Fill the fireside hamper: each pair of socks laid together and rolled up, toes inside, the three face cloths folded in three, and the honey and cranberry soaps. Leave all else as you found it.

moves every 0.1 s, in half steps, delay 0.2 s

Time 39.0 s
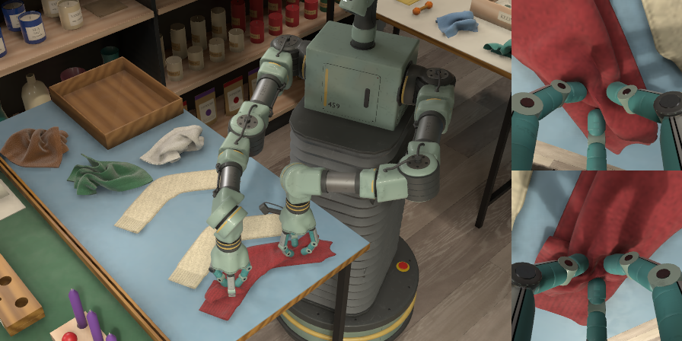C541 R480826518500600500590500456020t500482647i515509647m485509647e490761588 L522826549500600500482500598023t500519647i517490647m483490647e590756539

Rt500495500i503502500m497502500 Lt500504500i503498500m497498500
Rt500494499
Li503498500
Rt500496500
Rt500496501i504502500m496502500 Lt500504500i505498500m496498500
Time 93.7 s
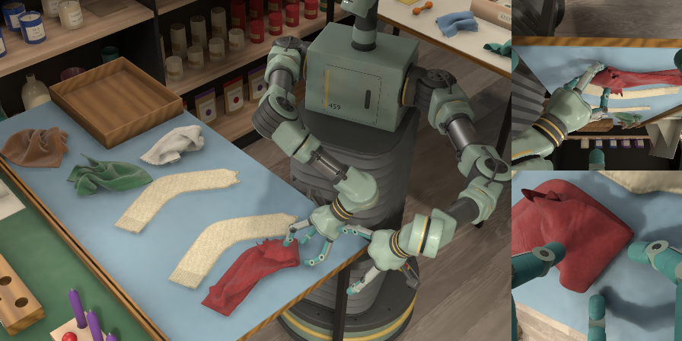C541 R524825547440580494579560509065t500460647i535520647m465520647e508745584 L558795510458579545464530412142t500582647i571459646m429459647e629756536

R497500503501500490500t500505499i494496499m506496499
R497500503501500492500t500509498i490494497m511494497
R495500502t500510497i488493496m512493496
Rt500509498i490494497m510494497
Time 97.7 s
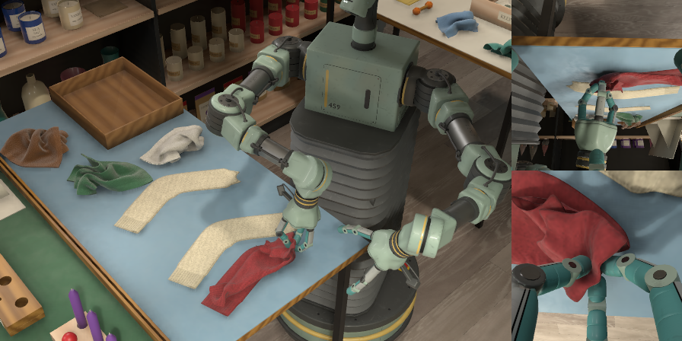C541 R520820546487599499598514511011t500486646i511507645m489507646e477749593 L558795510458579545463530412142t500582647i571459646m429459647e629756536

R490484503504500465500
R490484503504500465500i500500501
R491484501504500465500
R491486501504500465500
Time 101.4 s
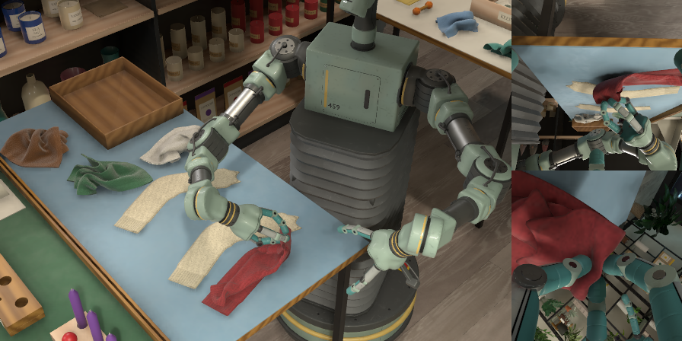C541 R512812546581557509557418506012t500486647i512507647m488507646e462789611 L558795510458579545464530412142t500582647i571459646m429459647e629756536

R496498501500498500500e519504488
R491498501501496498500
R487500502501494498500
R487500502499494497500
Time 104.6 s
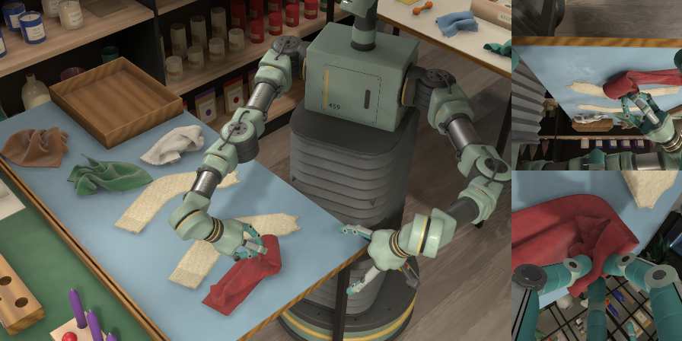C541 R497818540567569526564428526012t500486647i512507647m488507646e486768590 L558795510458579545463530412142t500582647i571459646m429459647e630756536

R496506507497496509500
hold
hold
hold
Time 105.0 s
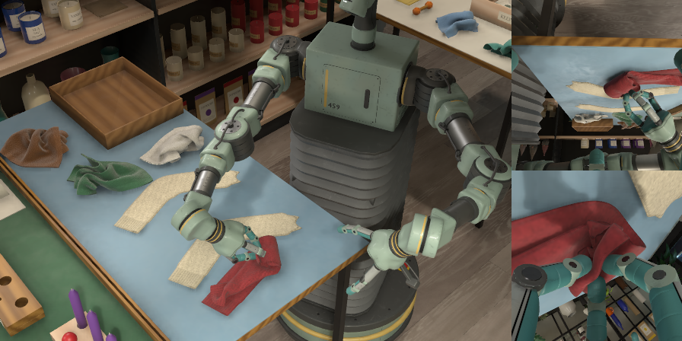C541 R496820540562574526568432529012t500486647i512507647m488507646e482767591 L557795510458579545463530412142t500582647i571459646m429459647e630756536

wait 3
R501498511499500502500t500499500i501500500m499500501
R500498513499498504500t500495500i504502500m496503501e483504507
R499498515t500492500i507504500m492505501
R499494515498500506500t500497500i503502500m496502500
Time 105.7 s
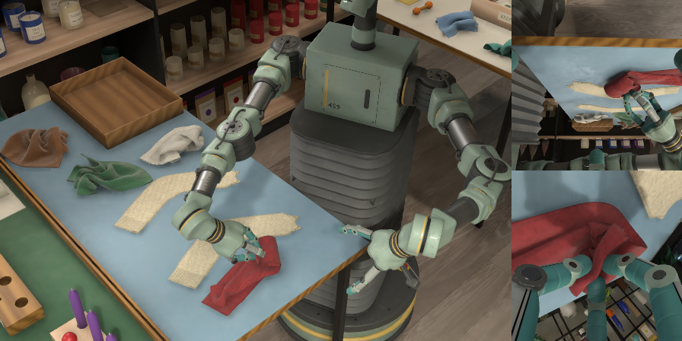C541 R495820540561575526569433529012t500486647i512507647m488507646e483767591 L558795510458579545463530412142t500582647i571459646m429459647e630756536

R494488513497500509500t500493500i507504500m493504500
R489478507493500514500m495503500
R488472504492500516500t500495500i505503500
R488470504492500518500t500497500i503502500m497502500
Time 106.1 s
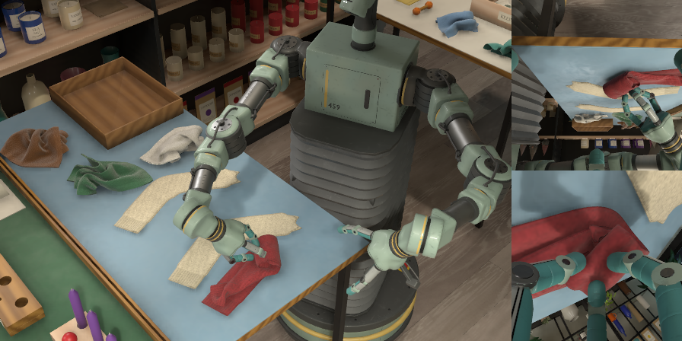C541 R494820540558577526571436530025t500479647i518510646m482510646e476768595 L558795510458579545464530412142t500582647i571459646m429459647e630756536

R494468506491500520500t500490500i509505500m491505500
R499466510487500525500t500485500i513508500m487507500
R504464512486500527500
R506466513488500530500i507504500
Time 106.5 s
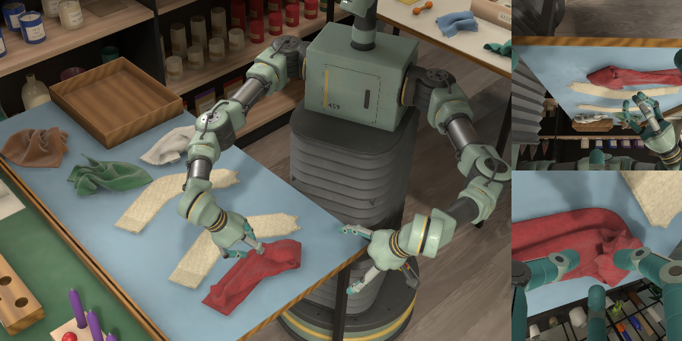C541 R492816540549585522578447533039t500472647i524514646m476514647e469765598 L558795510458579545463530412142t500582647i571459646m429459647e630756536

R507466511488500528500
R508466509488500528500
R506466508488500528500
R506468508488500528500
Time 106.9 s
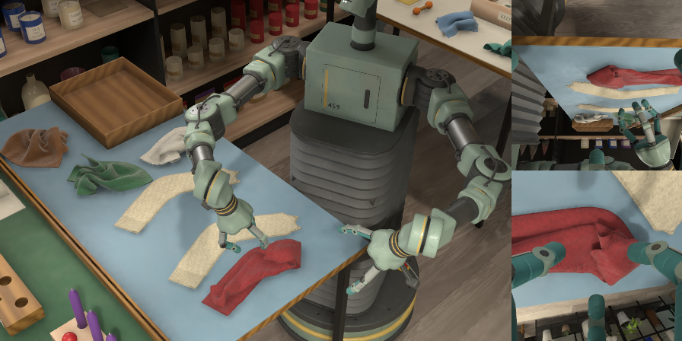C541 R492810541533593514586464537064t500460647i535520647m465520647e463762603 L557795510458579545464530412142t500582647i571459646m429459647e630756536

R504478508492500518500
R502488505495500509500
hold
R499498504
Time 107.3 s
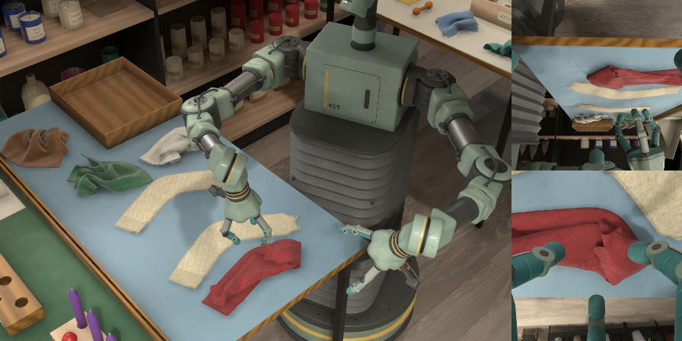C541 R493805542517598507590482539065t500459647i535520647m465520647e461757604 L558795510458579545463530412142t500582647i571459646m429459647e630756536

hold
R502498505t500499500i501501500m499501500
R525500507497508508500
R548502508497516516500t500499500
R566504510495520521500
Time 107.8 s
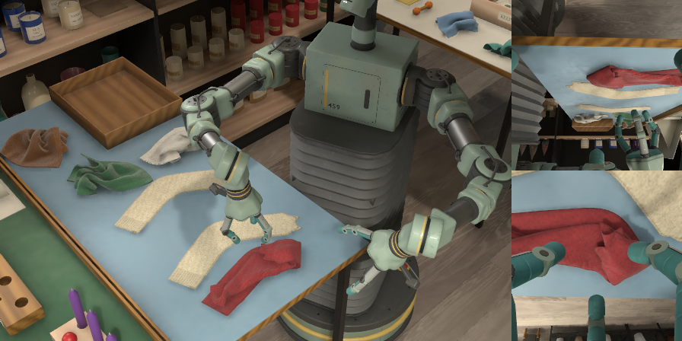C541 R493804542516598507591483539065t500459647i535520647m465520647e460757604 L557795510458579545463530412142t500582647i571459646m429459647e629756536

R570506511495522521500i501500500
R569506513495522521500
R568506511495522521500
R566504510495522521500
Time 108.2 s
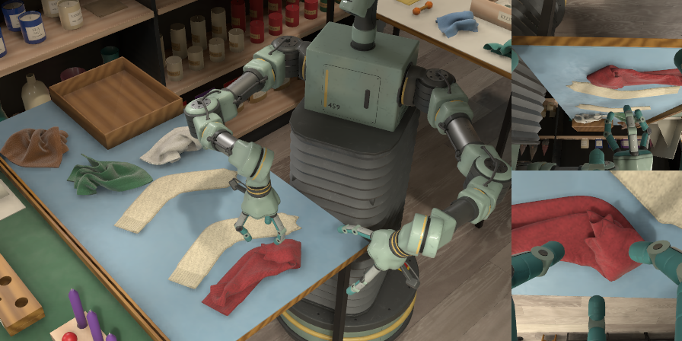C541 R502806543506600503596494529067t500458647i536521647m464521647e464758602 L558795510458579545463530412142t500582647i571459646m429459647e630756536

R568506511495522521500
R568506511495522521500
R566506512497520522500e564478467 Le492500499
R548512508496512524500e561466470
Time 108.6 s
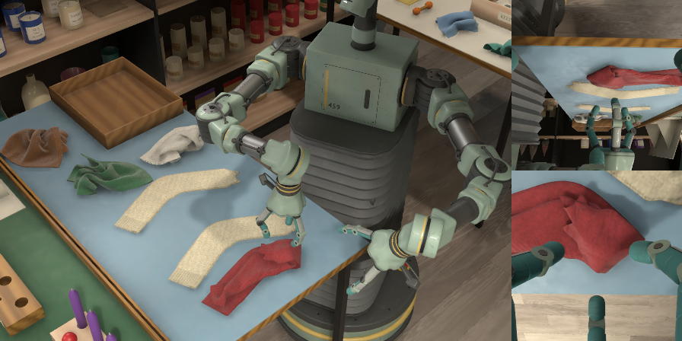C541 R514807544492600500599508515067t500458647i536521647m464521647e472758596 L558795510458579545463530412142t500582647i571459646m429459647e629756536

R530518506497506528500
R518522504497502533500
R515524505498500535500e567476477
R516524503498500535500
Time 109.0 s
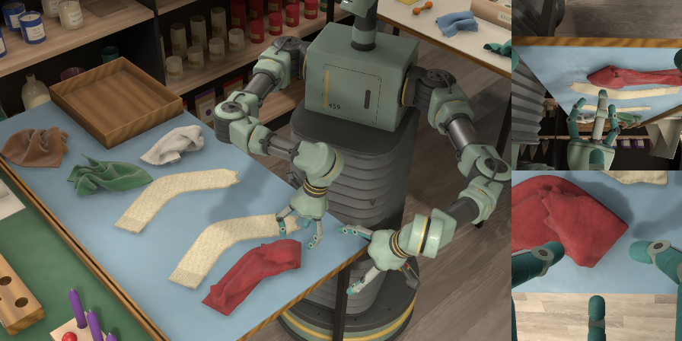C541 R524810545476597499597524506067t500458647i536521647m464521647e483753591 L558795510458579545463530412142t500582647i571459646m429459647e629756536

R516524503499500534500
R516524503497500533500
R513524505498500531500
R509516503499500523500
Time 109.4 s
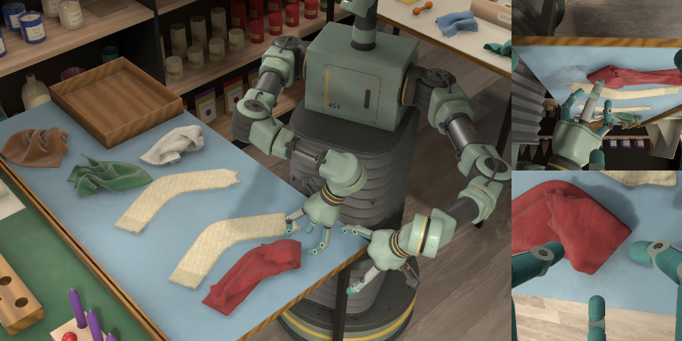C541 R526814546456590498589544505067t500458647i536521647m464521647e495749587 L558795510458579545463530412142t500582647i571459646m429459647e629756536

hold
hold
hold
hold
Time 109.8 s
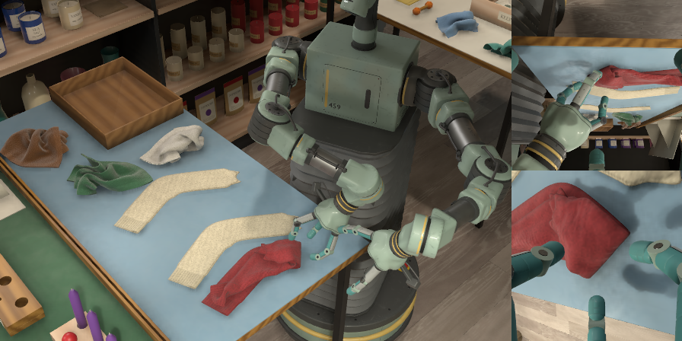C541 R528818546442582498582558505067t500458647i536521647m464521647e505749584 L558795510458579545463530412142t500582647i571459646m429459647e629756536

hold
R499500504
R497504503
R495508502
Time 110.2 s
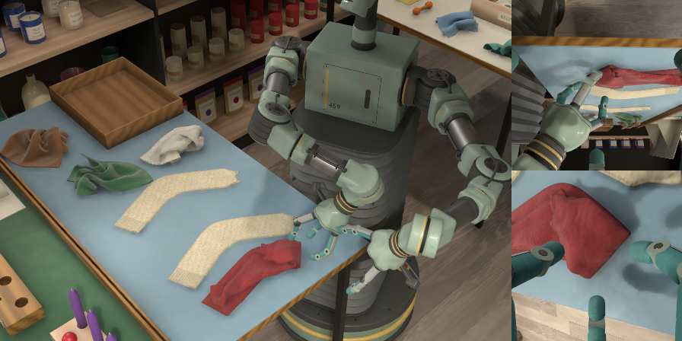C541 R528818546443582498582557505067t500458647i536521647m464521647e505749584 L557795510458579545463530412142t500582647i571459646m429459647e629756536

R495510502498498499500
R495510502e500504500
R495510502
R495510502
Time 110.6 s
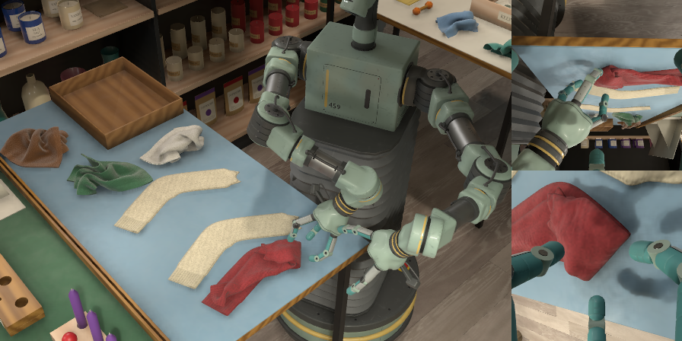C541 R527819546443582497582557505067t500458647i536521647m464521647e504750584 L558795510458579545464530412142t500582647i571459646m429459647e629756536

R495510502
R495510502
R495510502
R495510502
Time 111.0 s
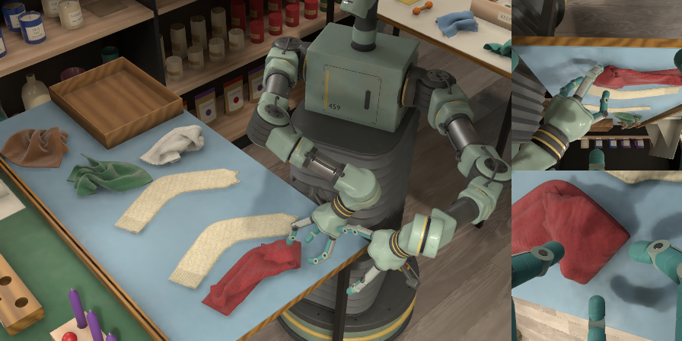C541 R526822546443582497582557505067t500458647i536521647m464521647e504751584 L558795510458579545464530412142t500582647i571459646m429459647e629756536

R495510502
R495510502
hold
R497502501
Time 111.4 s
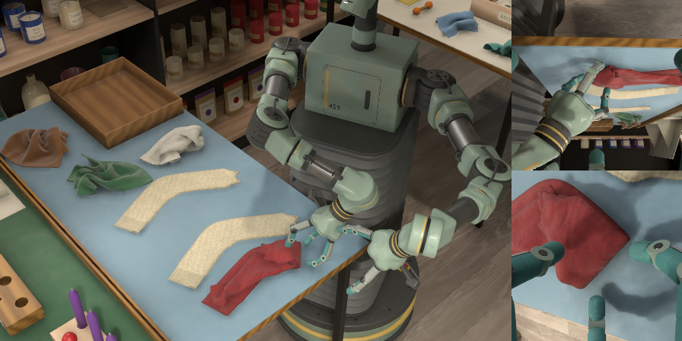C541 R526824546443582497582557505067t500458647i536521647m464521647e503753584 L558795510458579545463530412142t500582647i571459646m429459647e629756536

hold
hold
hold
R490498503499500489500
R484500503500502481500t500505500i496498500m504498500
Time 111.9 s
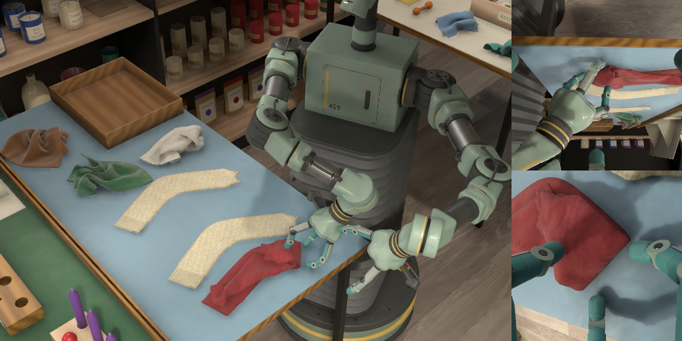C541 R525825545443582497582557505067t500458647i536521647m464521647e503753584 L558795510458579545463530412142t500582647i571459646m429459647e629756536

R480500504500502481500m504497500
R484500503501500485500t500505500i496498500
R489500502501500490500t500504499i496498499m504497499
R491500501501500492500t500508498i490494498m510495498
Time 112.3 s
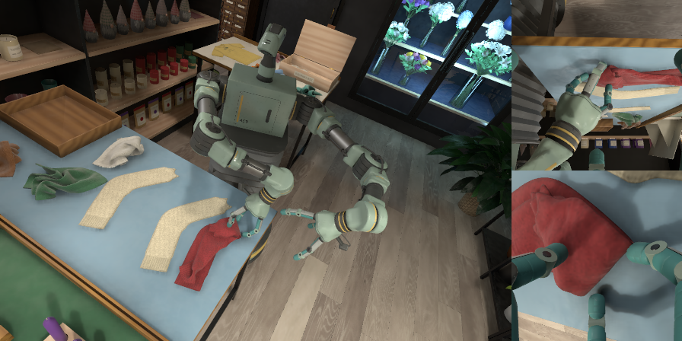C541 R530708401455587480580549535060t500463647i533519647m467519647e491637429 L574678380445579527497530405142t500582647i571459646m429459647e632639430

R491500498502500494500t500512497i485491496m515492496
R490500500502500494500t500511497i486492496m513493496
R488500498502500494500t500509498i489494497m511494497
R488500498502500494500t500507499i493496498m507496498
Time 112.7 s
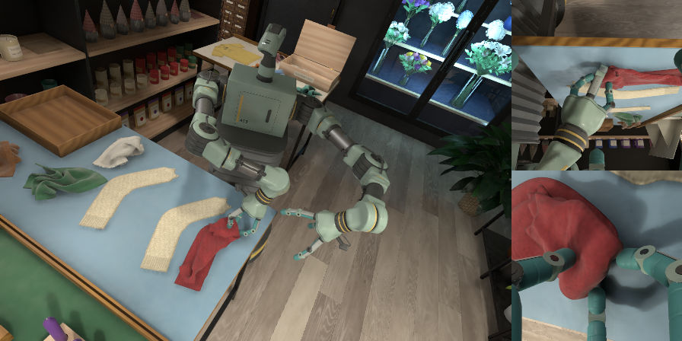C541 R528709400459589482582545536036t500473645i522513644m478513644e487638429 L574678380445579527497530405142t500582647i571459646m429459647e632639430

R488498498502500494500t500506500i494497499m506496499
R490498500502500494500t500506499i495497499m505497499
R490500500504500493500t500505499i496497499m505497499
R491500498504500493500t500505499i496497499m505497499
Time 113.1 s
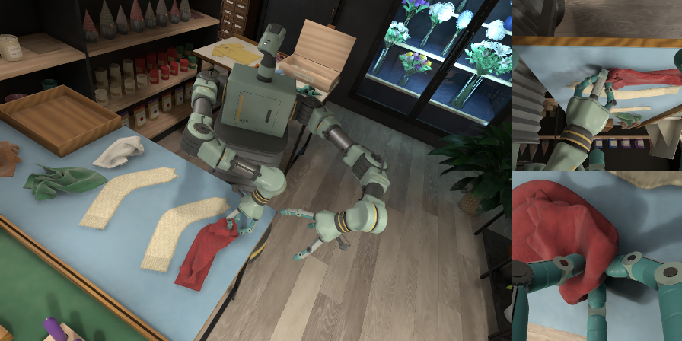C541 R527709400462591483583541536017t500481644i513508642m487508642e483639429 L574678380445579527497530405142t500582647i571459646m429459647e632639430

R491500498504500493500t500505499i496497499
R493500499501500493500m504498499
R494500501502500494500t500505499i495497498m505497498
R496500502501500496500
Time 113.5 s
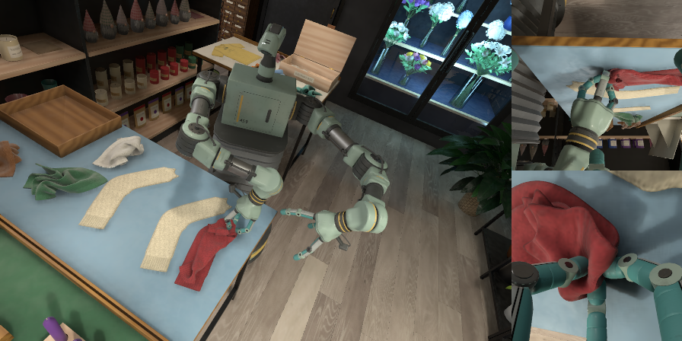C541 R525709399466593485585537537010t500485643i511506642m490506642e480640429 L574678380445579527497530405142t500582647i571459646m429459647e632639430

Rt500505499i495497498
R496500502i494497498m505497498
Rt500505498m506497498
Rt500506498i494496497m506496497
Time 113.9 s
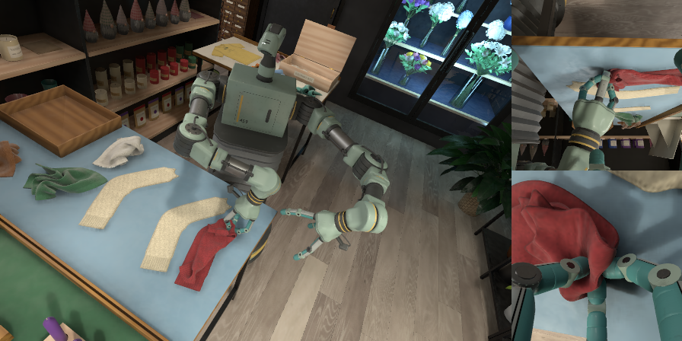C541 R525710399468594486586535538009t500486644i510506643m490506643e478641429 L574678380445579527497530405142t500582647i571459646m429459647e632639430

hold
Ri493496497m507496497
Rt500506498
hold
Rt500507497i493495496m507495496
Ri492495496m508495496
hold
Rt500507497
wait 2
R501492506504498493500
R504482508507496485500t500508497
R505476512509496479500
R507474514509496479500i491495495
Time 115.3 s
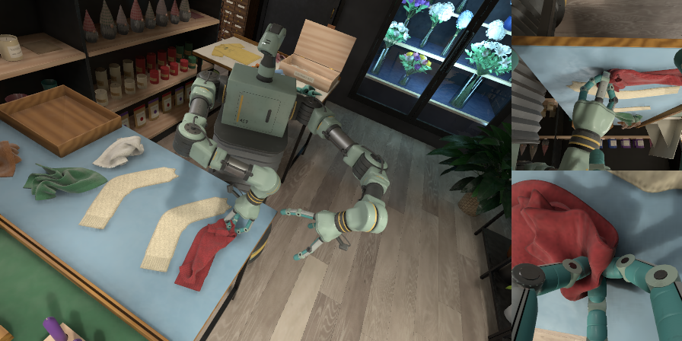C541 R525709399471595487586532538007t500487645i510506644m491506644e477641429 L574678380445579527497530405142t500582647i571459646m429459647e632639430

R507474514509496479500i491494495m509494495
R508474512509496479500t500508496
R513476516511496478500
R517480520512496479500
